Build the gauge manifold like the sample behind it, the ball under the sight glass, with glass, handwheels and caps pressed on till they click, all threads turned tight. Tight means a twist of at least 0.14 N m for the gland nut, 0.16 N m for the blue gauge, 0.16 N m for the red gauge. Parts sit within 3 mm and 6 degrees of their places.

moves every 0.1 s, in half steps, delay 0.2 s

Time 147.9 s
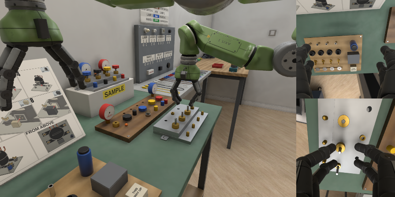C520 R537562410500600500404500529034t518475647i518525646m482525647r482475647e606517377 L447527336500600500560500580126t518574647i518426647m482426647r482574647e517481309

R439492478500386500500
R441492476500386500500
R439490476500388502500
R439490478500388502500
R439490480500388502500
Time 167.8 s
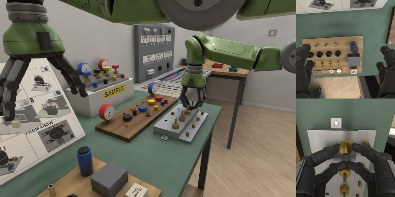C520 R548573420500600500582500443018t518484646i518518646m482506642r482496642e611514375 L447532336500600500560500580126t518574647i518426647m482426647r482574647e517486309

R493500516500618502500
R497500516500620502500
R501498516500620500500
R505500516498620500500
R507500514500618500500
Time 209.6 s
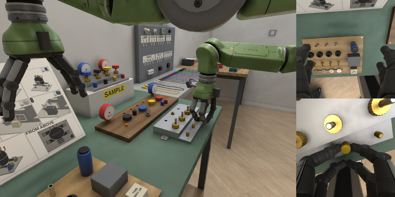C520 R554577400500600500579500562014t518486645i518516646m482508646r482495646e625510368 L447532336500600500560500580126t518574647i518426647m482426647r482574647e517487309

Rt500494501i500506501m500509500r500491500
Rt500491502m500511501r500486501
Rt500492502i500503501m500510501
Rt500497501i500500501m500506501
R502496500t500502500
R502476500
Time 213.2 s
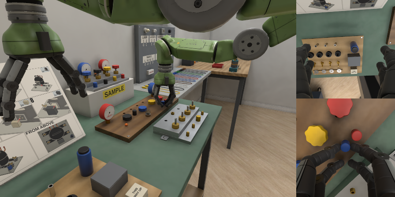C520 R520575436500600500599500510015t518484647i518515647m482511647r482490647e584507393 L446532336500600500560500580126t518574647i518426647m482426647r482574647e517487309

Rt500503499i500494498m500496498r500505497
Rt500508498i500488496m500490495r500510494
Rt500512496i500483493m500485491r500516491
R502496498m500485492
R504476492500498500500t500511495i500484493r500516492
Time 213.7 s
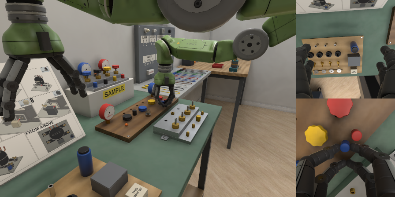C520 R520575436500600500599500510013t518484646i518514646m482507646r482495646e584507393 L447532336500600500560500580126t518574647i518426647m482426647r482574647e517487309

R507456478500494500500m500485493
R515450449500488500500i500484494
R523458419500480500500
R530468400500476500500
R533476392500472498500
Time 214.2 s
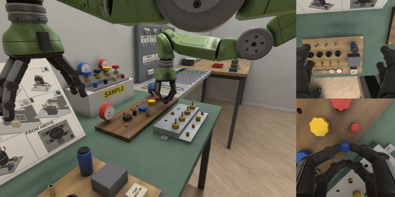C520 R521568431500600500599500515012t518485646i518513646m482506646r482495646e587507390 L446532336500600500560500580126t518574647i518426647m482426647r482574647e517487309

R533482390498472498500
R531484390498472500500
R531486390498472500500
R531486390498472498500
R531486390498472498500
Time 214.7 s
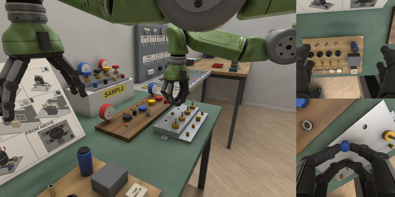C520 R529562405499600501593500537011t518486646i518513646m482506646r482495646e601508378 L447532336500600500560500580126t518574647i518426647m482426647r482574647e517487309

R531492392498474500500
R528518408498478500500
R522544429498482500500
R513556459498488500500
R505552480
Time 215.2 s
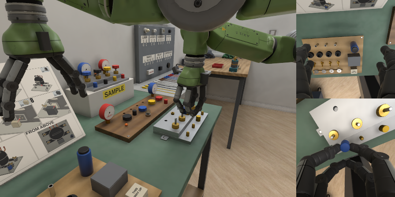C520 R536561378500600501582500557011t518486646i518513646m482506646r482495646e613508373 L447532336500600500560500580126t518574647i518426647m482426647r482574647e517487309

R502534494
hold
hold
hold
hold
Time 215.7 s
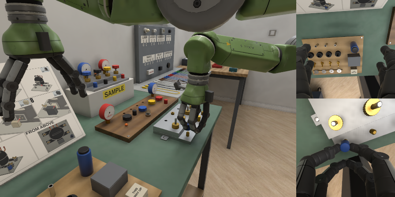C520 R537571373500600500579500561011t518486646i518513646m482506646r482495646e615511373 L446532336500600500560500580126t518574647i518426647m482426647r482574647e517487309

R504506500
R504512500
R504514500
R504510498
R502508498
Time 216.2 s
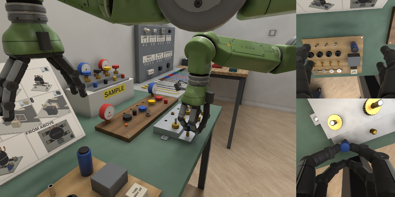C520 R538572373500600500579500562011t518486646i518513646m482506646r482495646e615512373 L446532336500600500560500580126t518574647i518426647m482426647r482574647e517487309

R502508500
hold
hold
hold
R502504498t501521489i500469482m500471481r500530480
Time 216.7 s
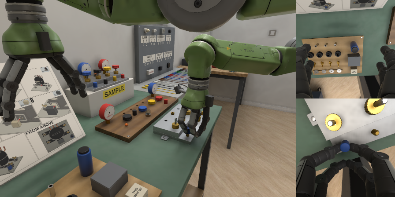C520 R538574373500600500579500561011t518486646i518513646m482506646r482495646e615512373 L446532336500600500560500580126t518574647i518426647m482426647r482574647e517487309

R502508498t501535477i500452462m500455460r500545459
R502512500t500541469i500446448m500449446r500550444
R502512500r500550445
R502512500
R502514500i500446448
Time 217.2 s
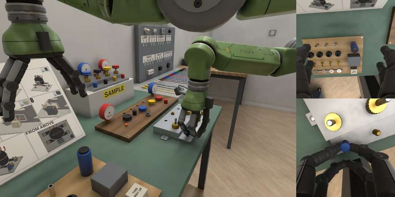C520 R538576372500600500579500561009t519487645i518512646m482505645r482497645e615513373 L446532336500600500560500580126t518574647i518426647m482426647r482574647e517487309

R502516500t501539471
R504520500
R504526500
R504530502
R504528502
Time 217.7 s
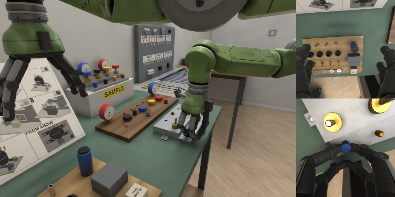C520 R538578372499600501579500561008t519489644i518513645m482505645r482497645e615513373 L447531336500600500560500580126t518574647i518426647m482426647r482574647e517487309

Ri500445451
hold
hold
R506518504
R506512504
R506508504
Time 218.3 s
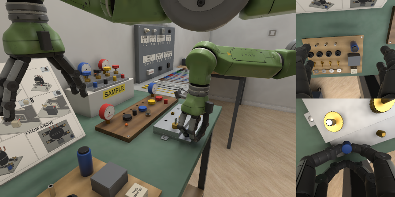C520 R537579372498600502579501561008t519490642i518515644m482505645r482497645e615514373 L447531336500600500560500580126t518574647i518426647m482426647r482574647e516487309

R506502504
R504496504
R504492504
hold
R504494502
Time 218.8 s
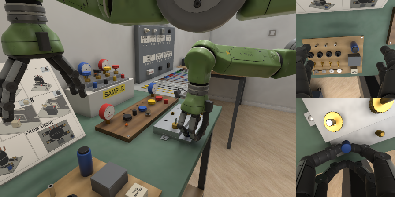C520 R538578372499600501579500562009t519489643i518514644m482505645r482497645e615513373 L446532336500600500560500580126t518574647i518426647m482426647r482574647e516487309

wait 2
Rt500522488i500466481m500468478r500532477
R502498502t500501500i500499500m500499500r500501500
Rt500499500i500501500m500501500r500499500
Ri500501500m500501500r500499500
Rt500499499i500501499m500501499r500499499
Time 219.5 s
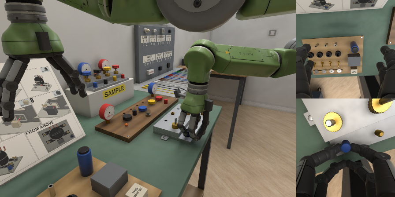C520 R538578372500600500579500562012t519487644i518515645m482507646r482495646e615513373 L446532336500600500560500580126t518574647i518426647m482426647r482574647e517487309

Rt500499499i500502499m500501499r500499499
Rt500494500i500506500m500509500r500491500
Rt500491502i500506501m500511501r500487501
R504498500t500493502m500510501r500488501
Rt500498502i500501502m500506501
R502496500t500502501i500499501
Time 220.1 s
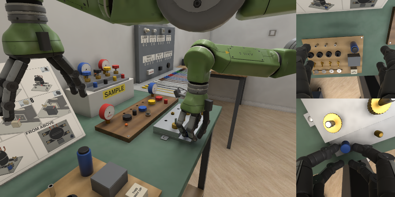C520 R538578373500600500579500561024t519479645i518520645m482515646r482487646e615513373 L446532336500600500560500580126t518574647i518426647m482426647r482574647e517487309

R502476500r500498500
R502452500i500499500
R502428504
R501418514
R495428542
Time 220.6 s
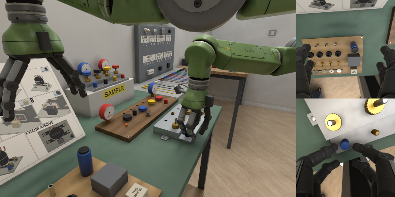C520 R538573373499600500579500561026t519479647i518521647m482520646r482479646e615512373 L446532336500600500560500580126t518574647i518426647m482426647r482574647e517487309

R490450569
R486482593
R485506605
R485518609
R485520609
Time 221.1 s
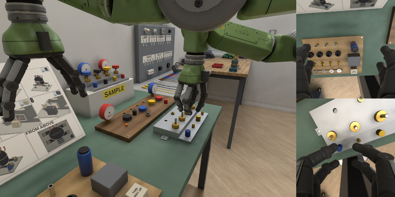C520 R536559385500600500579501561026t519479647i518521647m482520646r482479646e611507373 L447532336500600500560500580126t518574647i518426647m482426647r482574647e517487309

R485518609
R485520609
R485520609502502500500
R485520607
R485518607
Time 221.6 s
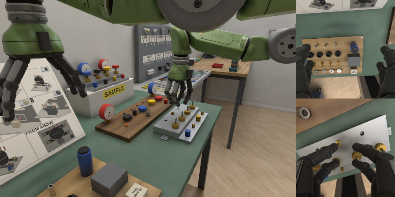C520 R531563413500600499579500561026t519479647i518521647m482520646r482479646e600507380 L446532336500600500560500580126t518574647i518426647m482426647r482574647e517487309

R486520601
R489520583
R492520558
R496512530
hold
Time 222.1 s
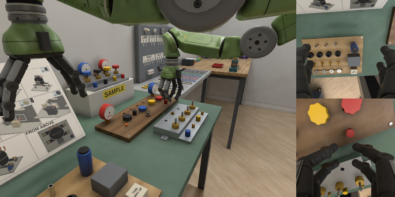C520 R527569439500600499579500561026t519479647i518521647m482520646r482479646e589505393 L446532336500600500560500580126t518574647i518426647m482426647r482574647e517487309

hold
R502498498
R502500500
R502510500
R502518498
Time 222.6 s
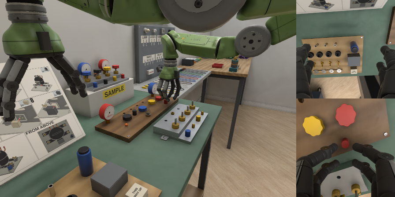C520 R527570443500600500579500561026t519479647i518521647m482520646r482479646e587505395 L447532336500600500560500580126t518574647i518426647m482426647r482574647e517487309

R502520498
R500516498t500503500i500497500m500497500r500502500
R502512498t500505500i500495500m500495500r500504500
Rt500505500i500495500
Rt500505500i500495500m500495500r500504500
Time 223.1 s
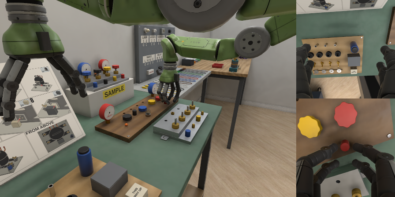C520 R527574443500600500579500561024t519480647i518520647m482520647r482479646e587506395 L446532336500600500560500580126t518574647i518426647m482426647r482574647e517487309

Rt500505500i500495500m500495500r500504500
Rt499500500i500499500m500495500r500504500
Rm500495500r500504500
Ri500500499m500495500r500504500
Rm500495500r500504500
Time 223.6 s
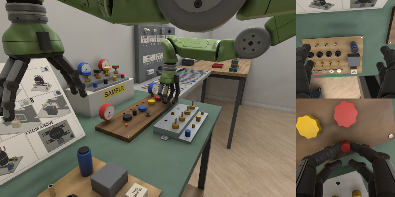C520 R527575443500600500579500561015t519485647i518516647m482512647r482485646e587506395 L447532336500600500560500580126t518574647i518426647m482426647r482574647e517487309

Rm500495500r500504501
Rm500496500r500504500
Rr500505500
Rt501503499i500497499m500497499r500503499
R502496498t501507498i500491497m500491496r500509496
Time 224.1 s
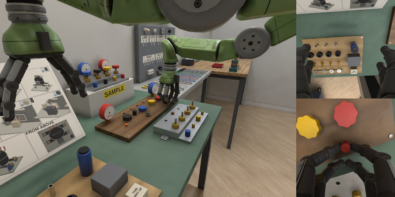C520 R527575443500600500579500561016t518484647i518516647m482506647r482491647e587506395 L446532336500600500560500580126t518574647i518426647m482426647r482574647e517487309

R508480493t500511495i500485494m500485492r500515492
R519462485t500512495i500483493m500483491r500516492
R540452468r500516492
R561456452
R574462438500500500500
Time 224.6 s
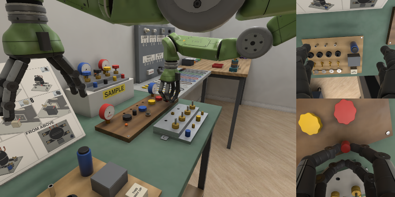C520 R528571442500600500579500561011t518487646i518514646m482504646r482493646e589506393 L446532336500600500560500580126t518574647i518426647m482426647r482574647e517487309

R580466433
R582470433
R580472435498498498500
R578480435
R576494439
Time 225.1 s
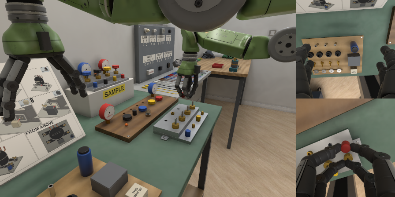C520 R546562427499600501579500561011t519487646i518514646m482504646r482493646e607507379 L447532336500600500560500580126t518574647i518426647m482426647r482574647e517487309

R561524452
R542550467
R521560483
R508552493
R502530498
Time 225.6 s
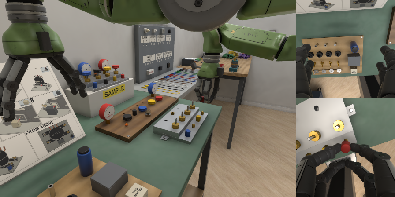C520 R562564414499600500579500562011t519487646i518514646m482504646r482493646e623506366 L447532336500600500560500580126t518574647i518426647m482426647r482574647e517487309

R502510500
hold
hold
R502506498
R500512498
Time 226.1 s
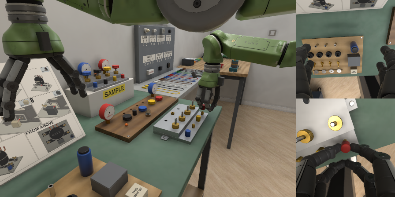C520 R563571414500600500579500561011t519487646i518514646m482504646r482493646e624508365 L446532336500600500560500580126t518574647i518426647m482426647r482574647e517487309

R500514498
R500510500i501484493
R502510500i501484493
R502508500i501484493
Ri502484493
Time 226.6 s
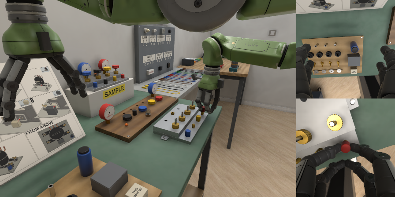C520 R563573413500600500579500562011t519487646i518514646m482504646r482493646e624509366 L446532336500600500560500580126t518574647i518426647m482426647r482574647e517487309

Ri502484494
Ri502484494
Ri502484494
Rt500515494i502478490m500478488r500522489
R502504498t500528484i501460474m500461470r500539471
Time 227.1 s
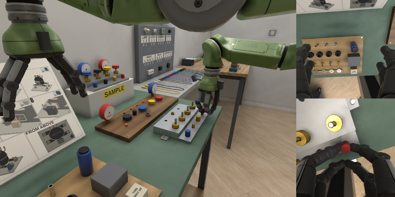C520 R563574413500600500579500562011t519487646i518514646m482504646r482493646e624509366 L447532336500600500560500580126t518574647i518426647m482426647r482574647e517487309

R502510498t500540470i501447452m500450446r500551448
R502512500t500541468i501447449m500449443r500551445
R502512500i501447449r500551445
R502512500i501446449r500551446
R502514500t499540470i501446449
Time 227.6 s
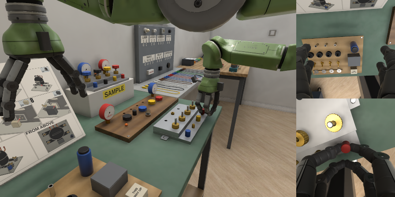C520 R563576413500600500579500562009t519488645i518513645m482503645r482494645e624510366 L447532336500600500560500580126t518574647i518426647m482426647r482574647e517487309

R502516500t499539470i501446449
R502522500
R504528500t501539471i501446450
R504532500t502539470i500446451
hold
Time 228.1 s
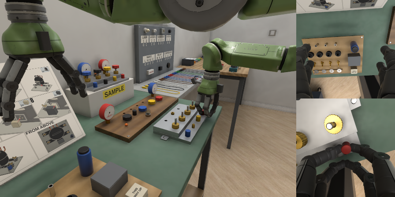C520 R562578413499600501579500561008t517489644i518514645m482503645r482494645e624510366 L447531335500600500560500580126t518574647i518426647m482426647r482574647e516487309

R506528500
Ri500446453
hold
hold
R504520502
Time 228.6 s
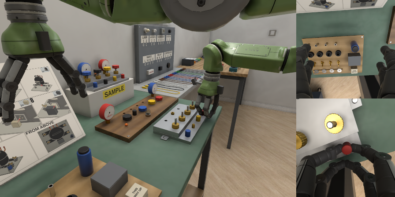C520 R562579413498600502579500562008t518490643i518515643m482503645r482494645e624511365 L447531335500600500560500580126t518574647i518426647m482426647r482574647e517487309

R504514502
R504508502
R504502502
R504496502
R504492502
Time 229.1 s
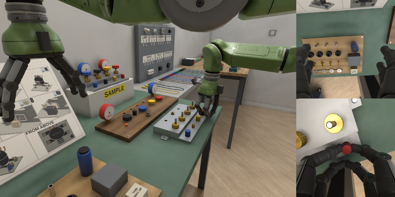C520 R563578413499600501579500562008t519490643i518514643m482503645r482494645e624511365 L447532335500600500560500580126t518574647i518426647m482426647r482574647e516487309

R502492502
hold
hold
R502494502t499532480i500455468m500456461r500544463
R502496502t500512495i500482493m500482490r500518491
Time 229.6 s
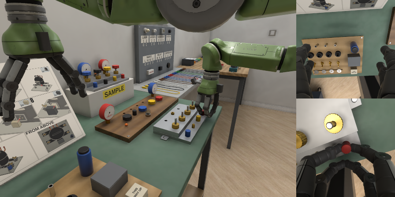C520 R563578413500600500579500562009t519489644i518514644m482503645r482494645e624510366 L446532336500600500560500580126t518574647i518426647m482426647r482574647e517487309

Rt500500499i500500501m500500501r500500501
Rt500499499i500501500m500501500r500499500
Rt500499499i500501499m500501499r500499499
Rt500500499i500502499m500501499r500499499
Rt500496500i500506500m500506499r500494499
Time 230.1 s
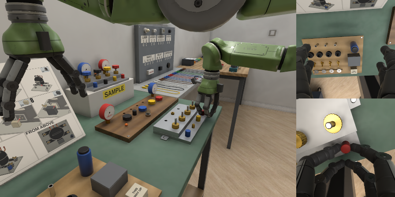C520 R563577413500600500579500562014t519485645i518516645m482505647r482492647e623510366 L447532336500600500560500580126t518574647i518426647m482426647r482574647e517487309

Rt500492501i500508501m500512500r500489500
Rt500492502i500506502m500513501
Rt500496502i500502502m500510501r500493501
R502496498t500501501i500499501
R502474498i500497500
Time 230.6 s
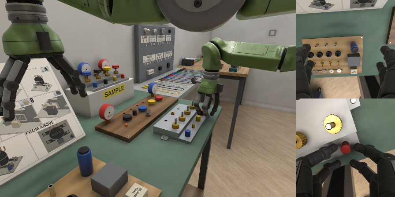C520 R563577413500600500579500562030t519477646i518523646m482517646r482482646e623510366 L447532336500600500560500580126t518574647i518426647m482426647r482574647e517487309

R500448500500502500500i500498500r500499500
R486426501502514500500
R466420500500530500500
R434442502500558500500
R406472504498582500500
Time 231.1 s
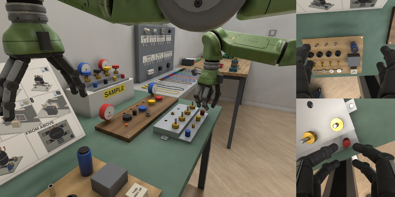C520 R561566414499600501583500556026t519479646i518521647m482521647r482480646e623508366 L447532336500600500560500580126t518574647i518426647m482426647r482574647e517487309

R387496505498598500500
R383506505500602500500
R383510505500604500500
R385510505500604502500
R385510505500604502500
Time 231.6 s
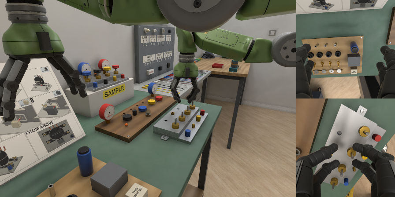C520 R535562415501600501599499483026t519479646i518521647m482521647r482479646e605510378 L446532336500600500560500580126t518574647i518426647m482426647r482574647e517487309

R385510505502604502500
R383510505502604502500
R385512505500604504500
R385514505500602504500
R393516505500598502500
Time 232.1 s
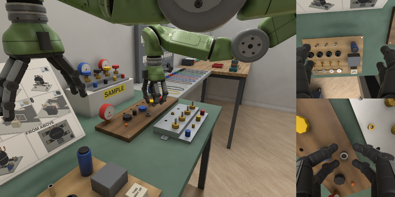C520 R505565416502600500547499412026t519479646i518521647m482521647r482479646e579508387 L447532336500600500560500580126t518574647i518426647m482426647r482574647e517487309

R416520505502578502500
R444526503502554504500
R476520501500528504500
R496508502500510504500
hold
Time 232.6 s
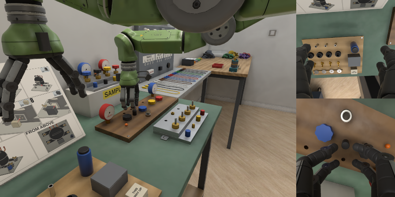C520 R483570416502600500481500402026t519479646i518521647m482521647r482479646e556495392 L446532336500600500560500580126t518574647i518426647m482426647r482574647e517487309

hold
hold
hold
R502500500
R502500502
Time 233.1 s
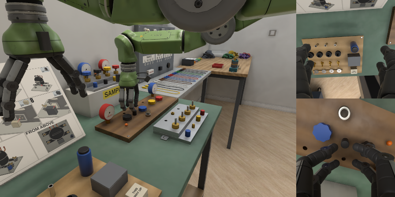C520 R483570417500600500479500402026t519479646i518521647m482521647r482479646e555495392 L447532336500600500560500580126t518574647i518426647m482426647r482574647e517487309

hold
hold
hold
R504508500
R504516500
R504520500
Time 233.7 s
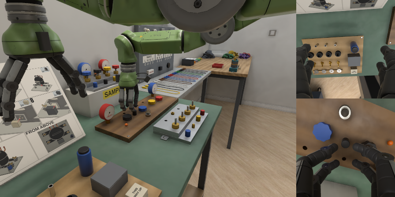C520 R482571417500600500479500402026t519479646i518521647m482521647r482479646e555495393 L446532336500600500560500580126t518574647i518426647m482426647r482574647e517487309

R504516500t500502500i500497500m500497500r500502500
R504510500t500505500i500495500m500495500r500504500
R504504500i500495500m500495500r500504500
Rt500505500i500495500m500495500r500504500
Rt500504500i500495500m500495500r500504500
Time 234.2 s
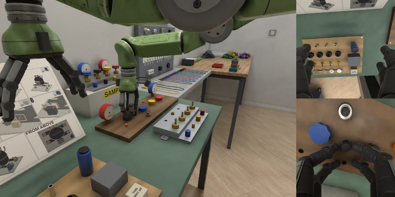C520 R482575417500600500479500402019t519482646i518518647m482517647r482482646e554494393 L446532336500600500560500580126t518574647i518426647m482426647r482574647e517487309

Rt500505500i500495500m500495500r500504500
Rt500499500i500500499m500495500r500504500
Ri500500499m500495500r500505500
Rm500495500
Rm500495500r500505500
